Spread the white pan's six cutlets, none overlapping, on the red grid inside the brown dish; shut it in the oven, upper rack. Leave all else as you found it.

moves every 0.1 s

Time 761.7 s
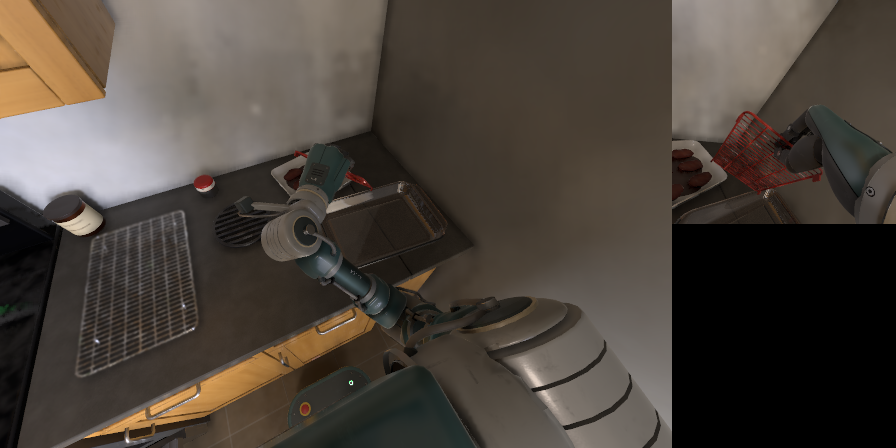C555 R495591350524564573520424561000t516538623i521551626m504550624r487547621l473549609e537634277 E475555

Rt501535482r502494497 B515482500
B507491500
hold
hold
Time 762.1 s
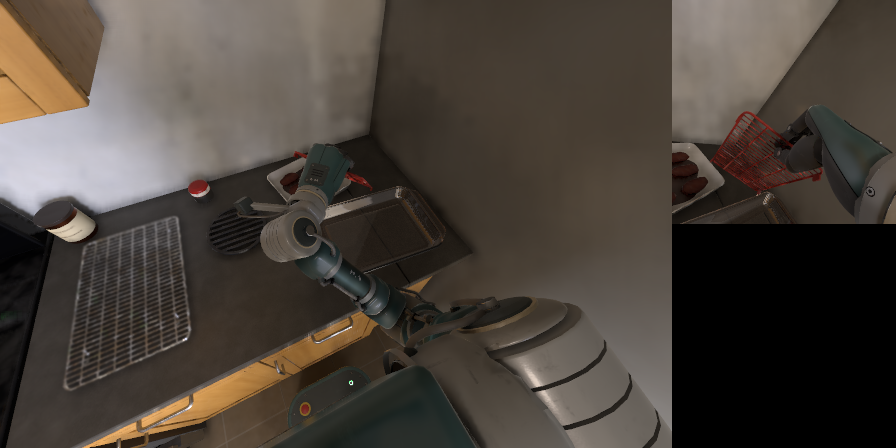C555 R495590349524564573520423561000t516538624i521551626m504550624r488548621l473549609e537634277 E475555

hold
hold
hold
hold
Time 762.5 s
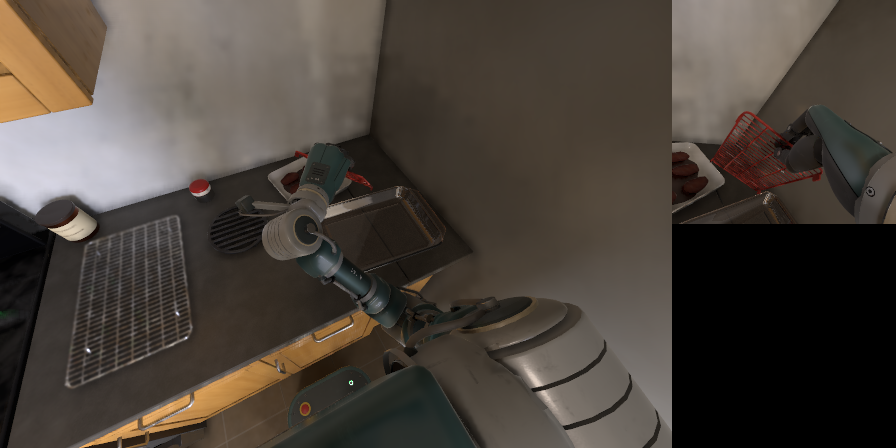C555 R495591350524564573520424561000t516538624i521551626m504550624r488548621l473549609e538634278 E475555

hold
hold
R503500498500504500500t501535481r501495497
R509501499500508499500
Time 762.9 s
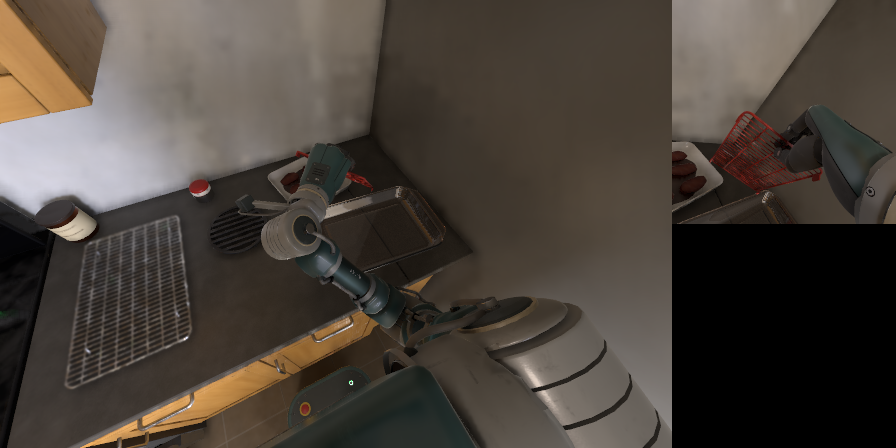C555 R496591350526565572522424561000t516538624i521551626m504550624r488548621l473549609e537634278 E475555

R516502499499515498500
R522503498499520498500
R524504498498523498500
R526504499498524498500e489497507
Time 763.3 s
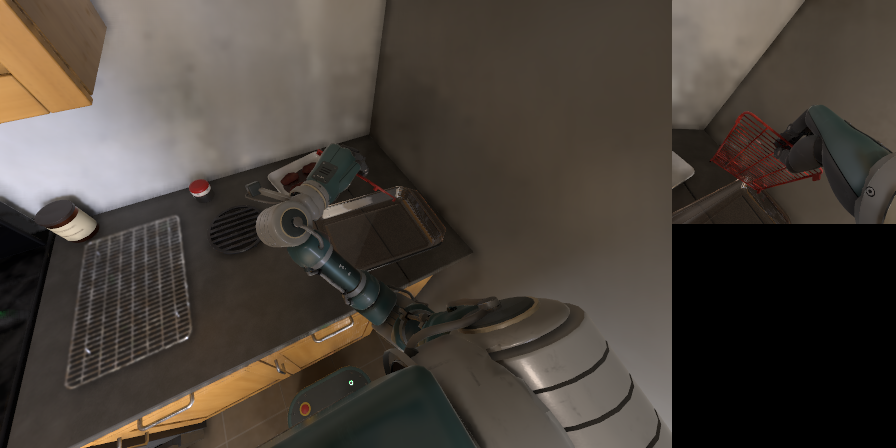C555 R506593350546565560536424555000t516538623i521551626m504550624r488548621l473549609e533634278 E475555

R526504499498524498500e491496510
R526504499498524497500
R524506499498522497500
R521510498499519498500t500534482i497471484e492500498
